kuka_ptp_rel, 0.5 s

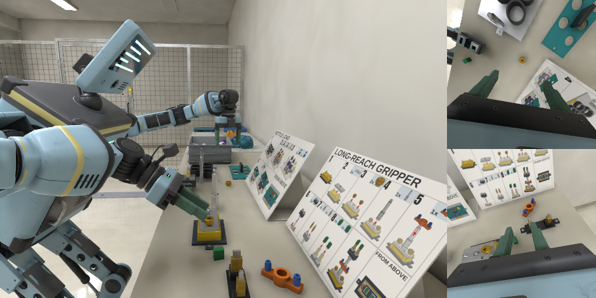R joints 147 65 -117 136 -142 62 84, 544 -257 160, 82 7 -57, 8 -100 -1, 36. L joints 132 51 -80 83 -86 109 -30, 564 355 211, -1 0 -100, 90 44 0, 92. Torso joints 323. Base. Camera 632 -780 407, -8 98 -20, 100 8 1

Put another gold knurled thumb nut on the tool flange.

R: PTP_REL {A1 -0.30, A2 0.00, A3 -0.15, A4 -0.02, A5 -0.38, A6 -0.10, A7 0.18}
L: PTP_REL {A1 -8.21, A2 3.02, A3 -3.15, A4 4.91, A5 -3.33, A6 -10.14, A7 0.88}
L: GRIP(66.8)
SET_torso({t1 1.8})
